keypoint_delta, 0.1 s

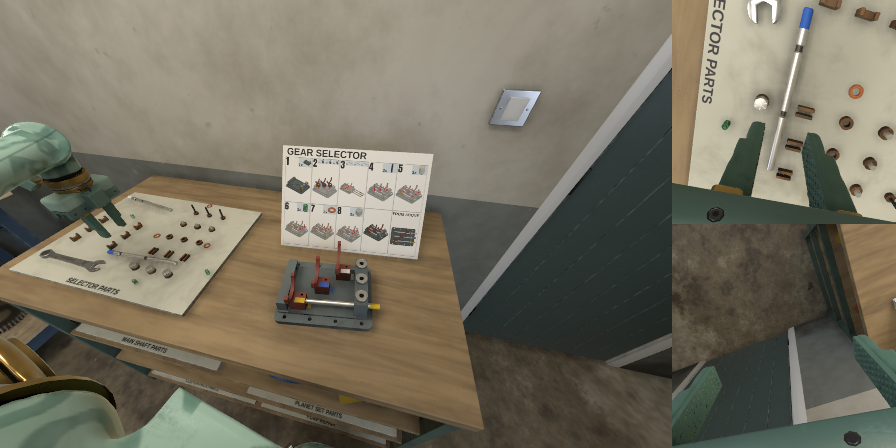R 509 43 210, 0 100 0, -93 0 36, 110. L -568 385 420, 0 100 0, 20 0 98, 33. Base. Camera 525, 0 66 75, 100 0 0

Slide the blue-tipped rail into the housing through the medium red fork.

R502500498500501501500500501 L502499499499499500499499500 B503512504
